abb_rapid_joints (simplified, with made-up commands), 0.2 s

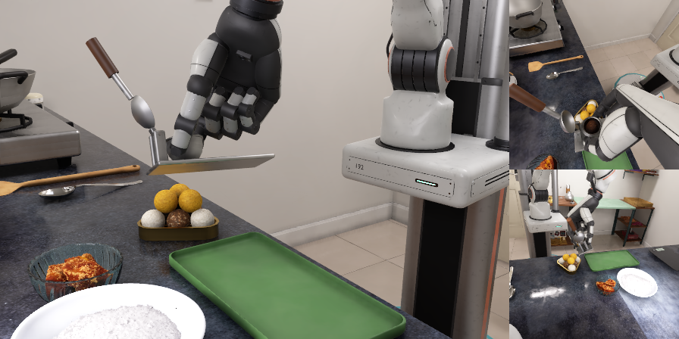R joints -14 30 77 -50 93 144, 718 47 139, 55 -4 -83, -69 -58 -43, 21, tips 21 37 176, 23 96 178, 9 64 89, -15 60 80, -31 59 72. Torso joints 459. Camera 1132 618 309, -66 -70 -28, -73 69 0
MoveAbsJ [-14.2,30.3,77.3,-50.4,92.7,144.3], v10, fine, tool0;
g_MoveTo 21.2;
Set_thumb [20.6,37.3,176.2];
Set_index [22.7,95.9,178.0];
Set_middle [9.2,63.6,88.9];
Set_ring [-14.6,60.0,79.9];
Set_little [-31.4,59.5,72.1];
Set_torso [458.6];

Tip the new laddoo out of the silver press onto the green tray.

MoveAbsJ [-15.5,30.2,75.9,-41.6,89.3,146.6], v300, fine, tool0;
g_MoveTo 6.1;
Set_thumb [25.3,71.8,165.2];
Set_index [26.6,61.8,166.4];
Set_middle [9.2,63.6,88.8];
Set_ring [-14.8,60.5,79.8];
Set_little [-30.5,59.7,71.7];
